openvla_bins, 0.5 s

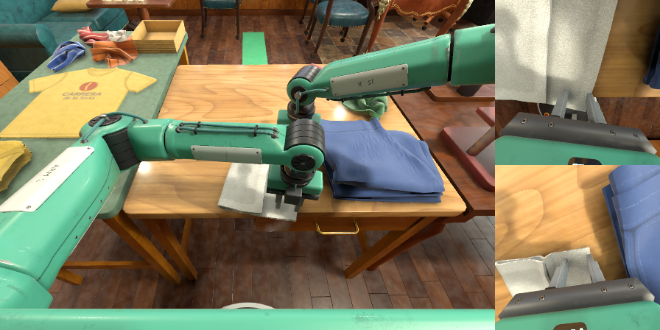R 137 -51 687, 1 64 77, 98 15 -14, 36. L 99 98 561, 0 64 77, 98 14 -11, 35. Base. Head 0 50. Camera 1296, 0 -64 -77

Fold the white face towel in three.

127 131 132 128 128 128 74 128 131 132 128 128 128 80 128 128 128 128 128
